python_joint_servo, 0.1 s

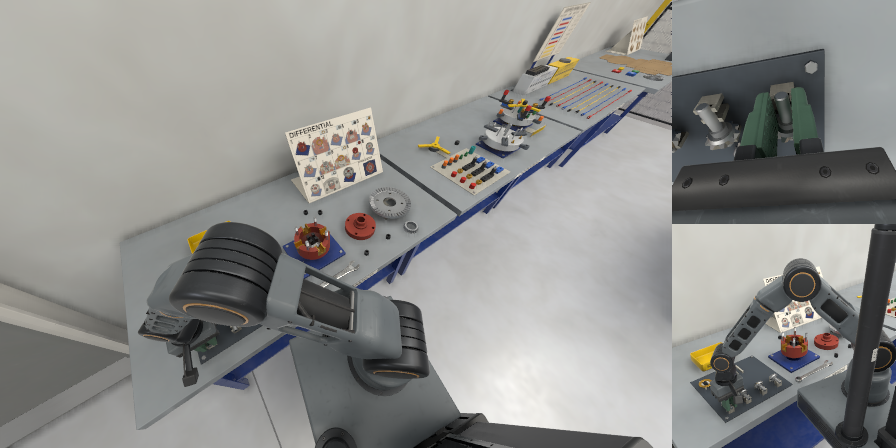R joints -62 40 103 0 37 -130, 277 407 889, 0 0 -100, -20 98 0, 17. Torso joints 541. Base. Camera 11 137 1564, 58 -25 -77, -39 -92 0
arm.servo_j([-1.079, 0.695, 1.795, 0.007, 0.651, -2.271])
arm.gripper.move(0.017)
torso.move(0.541)
base.move(0.000, 0.000, 0.000)

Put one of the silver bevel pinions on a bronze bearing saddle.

arm.servo_j([-1.077, 0.646, 1.803, 0.007, 0.691, -2.272])
arm.gripper.move(0.000)
